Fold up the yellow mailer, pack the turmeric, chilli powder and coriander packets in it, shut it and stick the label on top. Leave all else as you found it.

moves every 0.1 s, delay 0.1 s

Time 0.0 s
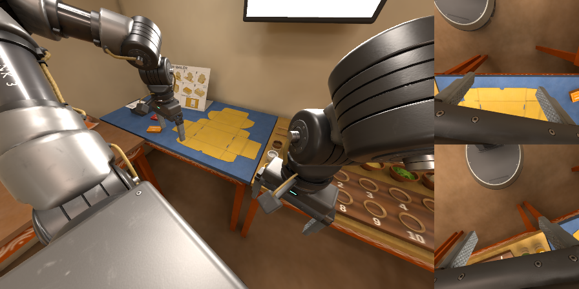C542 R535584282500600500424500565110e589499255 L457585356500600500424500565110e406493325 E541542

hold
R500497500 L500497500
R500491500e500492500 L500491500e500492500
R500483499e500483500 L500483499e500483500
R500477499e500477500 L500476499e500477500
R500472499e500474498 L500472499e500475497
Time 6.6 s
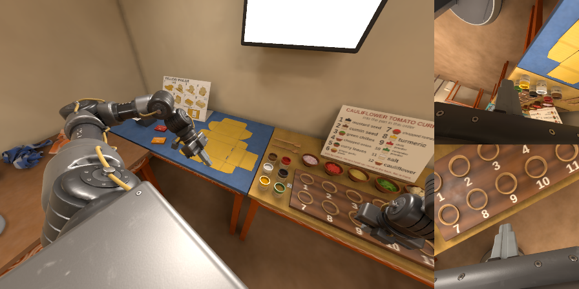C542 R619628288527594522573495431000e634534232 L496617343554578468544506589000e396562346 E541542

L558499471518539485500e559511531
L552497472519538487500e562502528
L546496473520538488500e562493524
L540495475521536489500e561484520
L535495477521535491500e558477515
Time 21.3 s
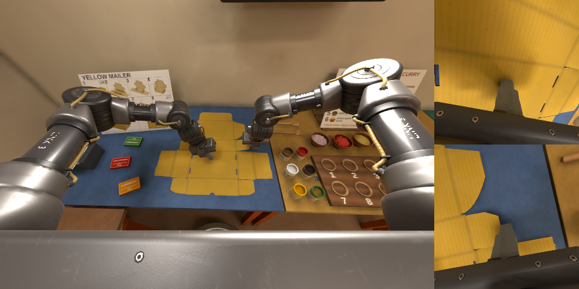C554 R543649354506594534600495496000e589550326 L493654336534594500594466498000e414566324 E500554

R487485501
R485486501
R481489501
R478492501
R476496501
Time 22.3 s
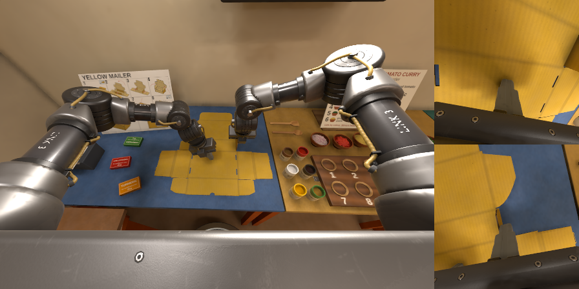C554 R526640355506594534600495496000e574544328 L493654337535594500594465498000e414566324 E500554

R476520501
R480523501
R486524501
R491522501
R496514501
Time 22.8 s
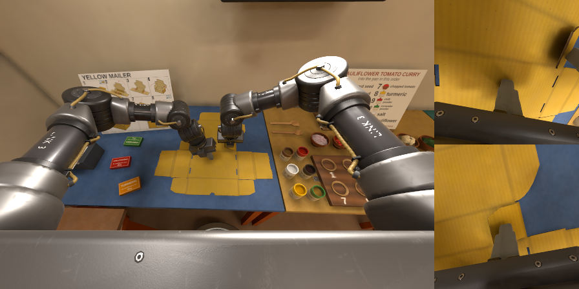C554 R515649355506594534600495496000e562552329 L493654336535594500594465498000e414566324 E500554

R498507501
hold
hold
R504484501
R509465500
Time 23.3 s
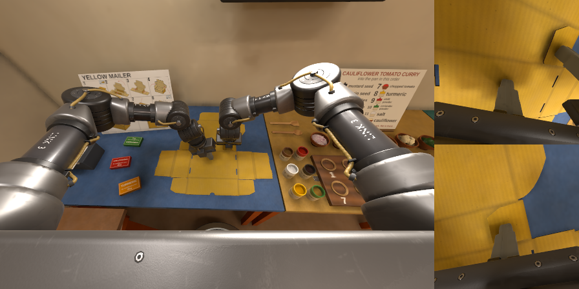C554 R514652355505594534600496497000e562554329 L493654337535594500594465498000e413566324 E500554

R515451497
R516451489499503500500e516457497
R509465479497514502500e499460496
R499485466495526504500e484472497
R490498454494534506500e472481497
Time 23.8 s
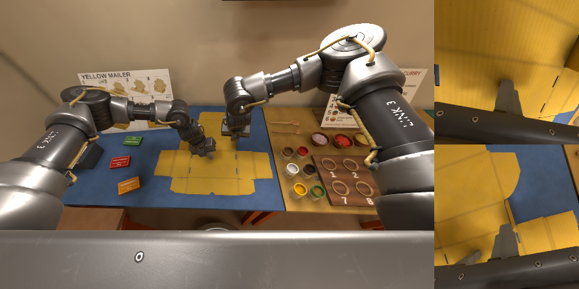C554 R519631348507595531599498484000e567536328 L493654337534594500594466498000e413566324 E500554

R487502445493538506500e468484496
R486502440492539507500e472492496
R485502439492540507500e479499498
R484502439492540507500e479497497
R484502440492540507500e481499497
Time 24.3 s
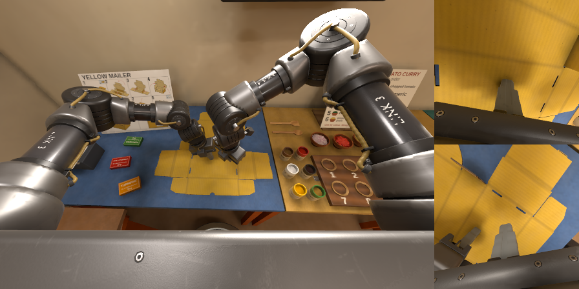C554 R513632319511598514567503426000e554531326 L493654337535594500594465498000e414566324 E500554

R485502446492539507500
R487502452492538507500
R489505460493535506500
R490510467494528505500
R491521473496517504500
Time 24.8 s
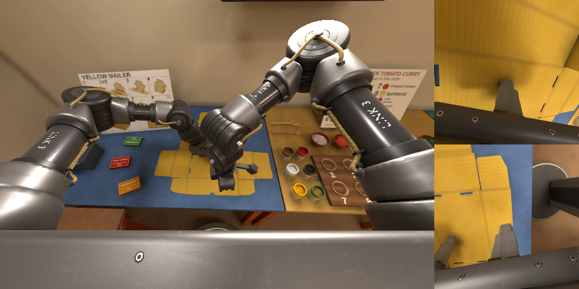C554 R506633294503600497508497400000e549534326 L493654337535594500594465498000e414566324 E500554

R493533479
R496542490
R498543499
R500534505
R501521507
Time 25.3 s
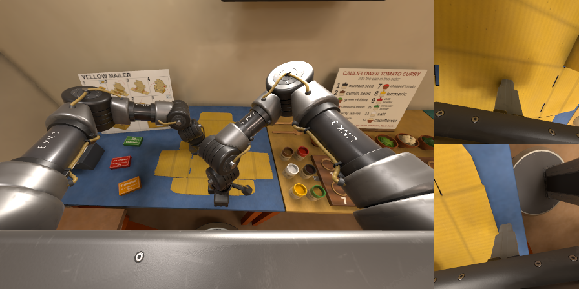C554 R504651287500600495498495400000e544552326 L493654336535594500594465498000e414566324 E500554

R501510509
R500503509
R500498506
R500496504
R500492504501500500500
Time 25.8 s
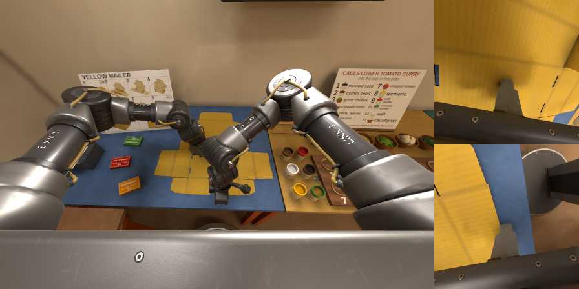C554 R504654289500600494498494400000e547557327 L493654337535594500594465498000e414566324 E500554

R500490505
R500488506503500500500
R500486508505500500500
R500484510507500500500
R500483513508500499500e489475498
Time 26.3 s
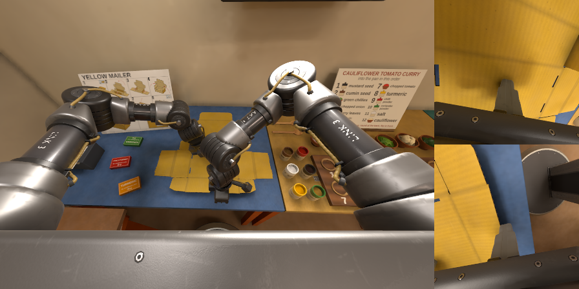C554 R504649290500600498498498400000e546552327 L493654337535594500594465498000e414566324 E500554

R500483516507500499500e490474497 L499509499
R500485519507500500500e495476498
R500488522506500500500e501484499
R500489526506500500500e504485500
R500495528
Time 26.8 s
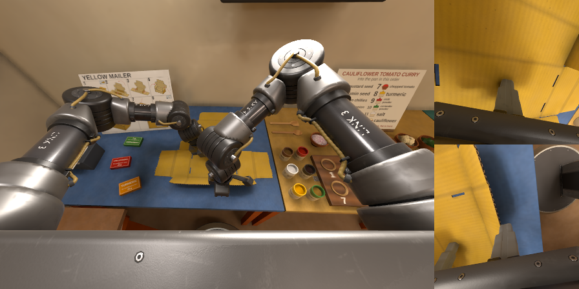C554 R504641297500600508498508400000e543542326 L493654337534594500594466498000e414566324 E500554

R500500530503500500500
R500505532506501500500
R501509531510501500500
R501508529515500500500
R501510527517500500500
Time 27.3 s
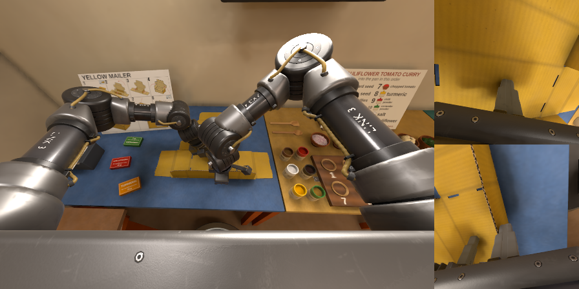C554 R504641310500598518498518402000e546540326 L493654336535594500594465498000e414566324 E500554

R501514525515500500500
R501516522512500499500
R501516516
R501514511
R501510507
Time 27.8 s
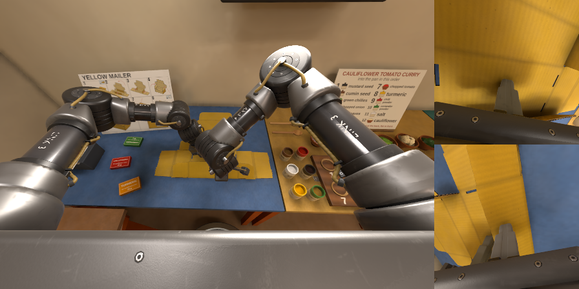C554 R504647319501593537498537407000e539545325 L493654337535594500594465498000e414566324 E500554

R501508505500500500500
hold
hold
hold
hold
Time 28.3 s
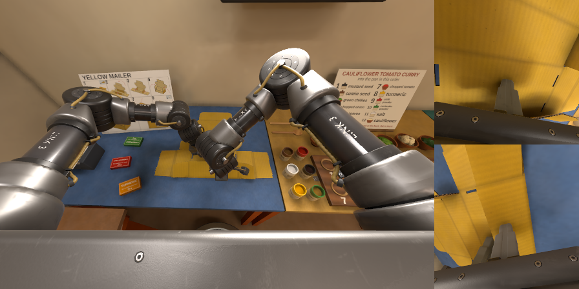C554 R504648320501592538498538408000e540546326 L493654337535594501594465498000e414566324 E500554

hold
hold
hold
R500493491492500500500
R500482479485500500500e517480503
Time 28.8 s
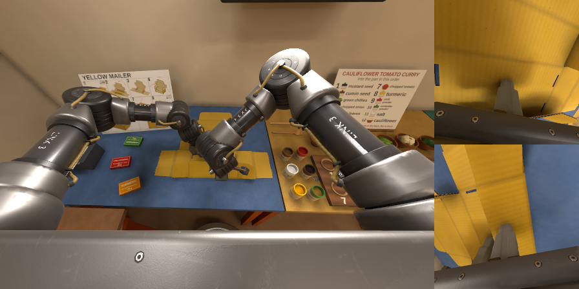C554 R504648320501593538498538407000e540546325 L493654337535594500594465498000e414566324 E500554

R500484466479500501500e522483504
R503493461479500501500
R518506466485500500500
R537517477494499498500
R550520488501500498500
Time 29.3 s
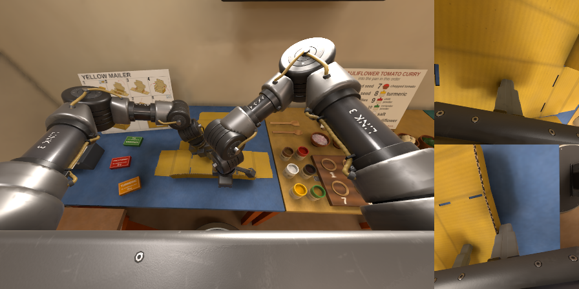C554 R509644304501599510498510401000e549542327 L493654337535594500594465498000e414566324 E500554

R560520496504500497500
R560520504504500498500
R490498504498500501500 L503502504500500500510
L502501503500500500505
R471493500
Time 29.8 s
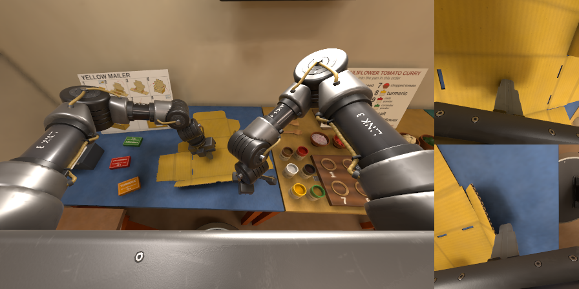C554 R519646301499599513500513401000e559547328 L492653337534594501594466498006e411565323 E500554

hold
hold
hold
hold
hold
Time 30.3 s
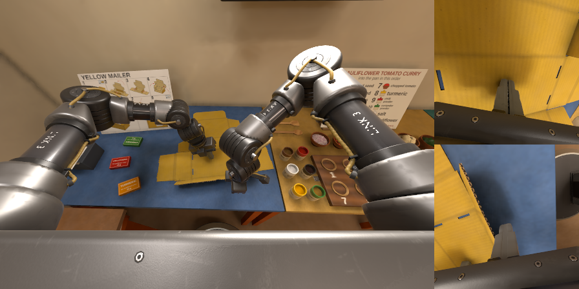C554 R518646301501599512499512401000e555546328 L493653337535594501594465498000e413566324 E500554

R512502493501499499500 L500508500
R529505488502497499500 L500512500
R547510496503492498500e530509502 L500513500e501506499
R554514510504489498500e548512501 Le502506499
R538511512503491498500
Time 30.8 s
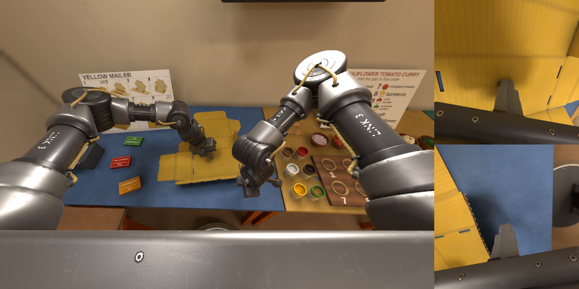C554 R532649300502599516507515401000e562548329 L494654338536593501593464498000e414567325 E500554

R516505506
hold
hold
hold
L500512499499500501500
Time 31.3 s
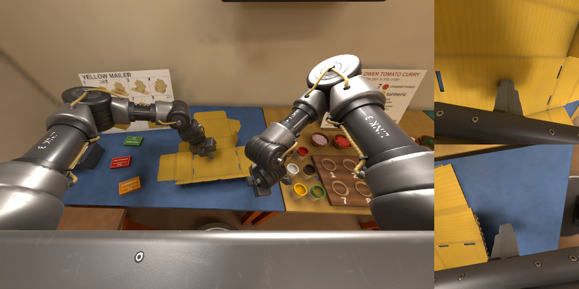C554 R539650301502598518513517402000e572550329 L494654337536593501593464498000e414566324 E500554

hold
R500501503
hold
hold
hold
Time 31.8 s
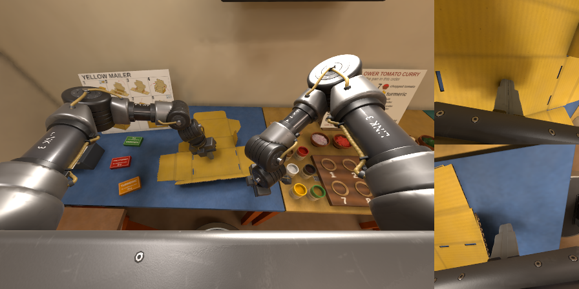C554 R539651302502598518513517402000e572550329 L494654337535594501594465498000e414566324 E500554

R505503514
R509505526
R510503530499500503500
R508500527499500505500
R508498526499500506500
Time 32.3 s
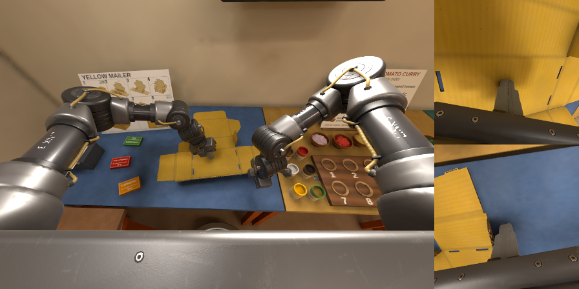C554 R542651310500599517513517402000e583550327 L494654337535594501594465498000e414566324 E500554

R506498527499500506500
R499498529497500508500
R491498531494500509500e525498491
R481498529492499508500e508498498
R473499525490499506500e490501504
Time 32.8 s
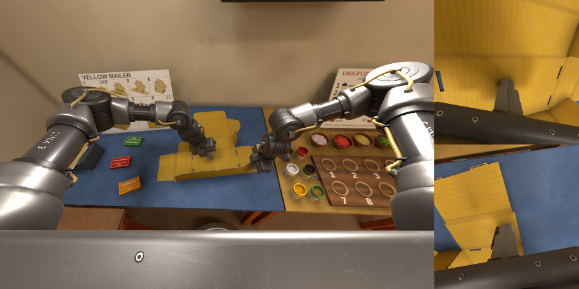C554 R541651324487599511511512401000e601550322 L493654337535594501594465498000e413567324 E500554

R467502516489499502500e470500512
R465502508489499497500e456501515
R466503499492499493500e448501515
R468504491495499491500e446502512
R475503484499500491500e452498508
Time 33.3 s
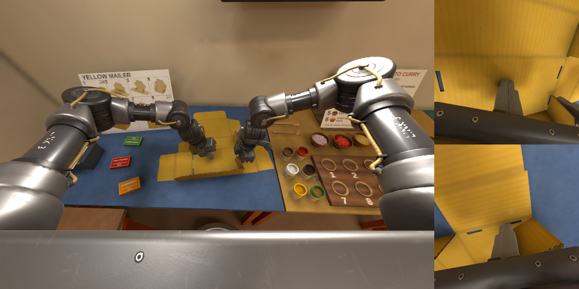C554 R524651328490599494513495401000e586550327 L494654337535594501594465498000e414566324 E500554

R481502480502500493500e464501504
R488502478503500496500e476501502
R494502479502500498500e483503502
R498502487501500499500
hold
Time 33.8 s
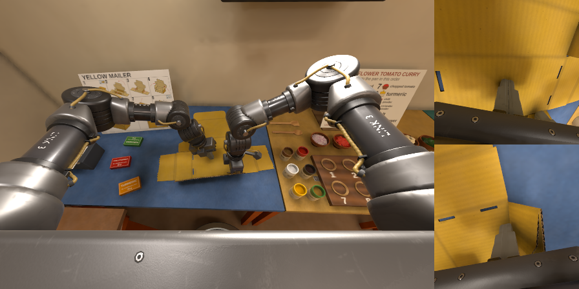C554 R517651318500600497512497401000e569550329 L494654337535594501594465498000e414566324 E500554

hold
hold
hold
R494482510501500503540
R490462517502500506540
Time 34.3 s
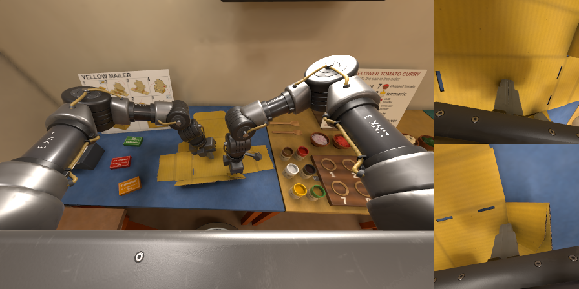C554 R517651317500600497512497401000e568550329 L494654337535594501594465498000e414566324 E500554

R489452513501500508540
R490456501499500510540
R494469484496500511540
R499485472493499511540e529497496
R502500475494499507540e519504498
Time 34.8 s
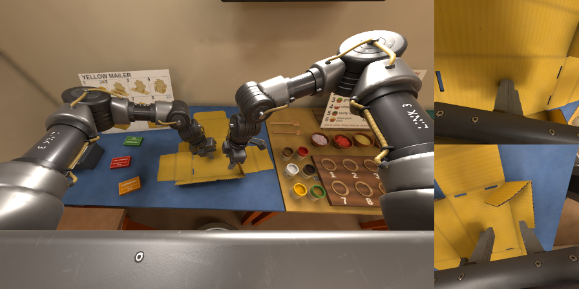C554 R512631317484599496513498401052e578538328 L494654337535593501593465498000e414566324 E500554

R502512484497500503540e507511500
R501533495
R500548504
R499541515
R498523524
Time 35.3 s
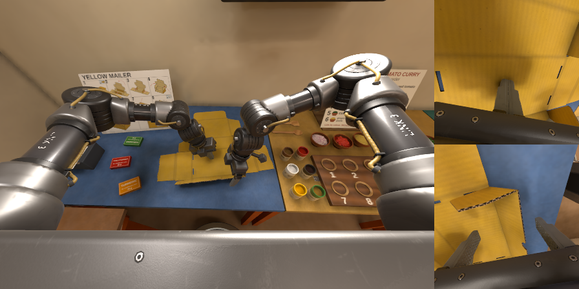C554 R513644312480598492513495401100e582548328 L494654337535594501593465498000e414566324 E500554

R497513529
R497512528
R498512526
R498513521
R499516512
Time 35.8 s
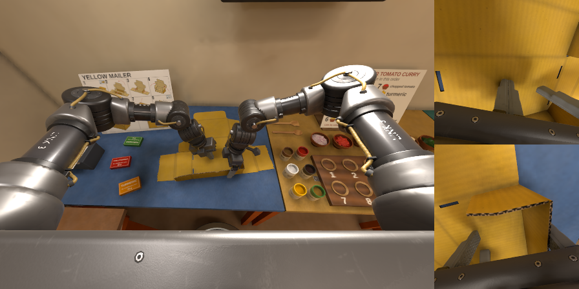C554 R511651324480598492513495401100e580555328 L494654337535594501594465498000e414566324 E500554

R500518505 L499509499
R500513502 L495493498500498502500
R501511501 L489475497501496504500
R501510501498500499500 L481456496503493505500
R500510501 L474448491504491507500
